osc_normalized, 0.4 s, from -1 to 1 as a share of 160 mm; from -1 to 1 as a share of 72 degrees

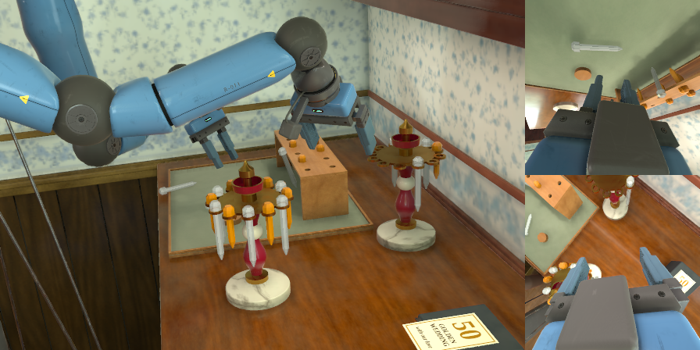R 615 254 301, 8 54 -84, 99 -14 0, 94. L 221 584 126, 44 -2 -90, 53 81 24, 36. Base. Camera 897 -709 637, -38 85 -36, 92 38 -8

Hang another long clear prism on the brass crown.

[0.000, 0.000, 0.000, 0.000, 0.000, 0.000, -1.00, -0.210, 0.002, -0.048, -0.078, 0.073, 0.200, 0.24, 0.000, 0.000, 0.000]
